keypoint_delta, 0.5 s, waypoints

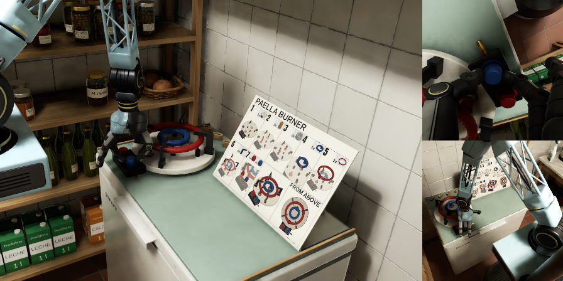R -225 707 1210, 1 100 1, -100 1 -4, 25, tips 0 -24 174, 30 96 176, 0 24 176, -30 96 176. Base. Camera 1623, 2 46 89, 100 -5 0

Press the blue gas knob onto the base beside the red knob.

R499501500487500498513499499t500505499i500495502m500489499r500495502 B500500500
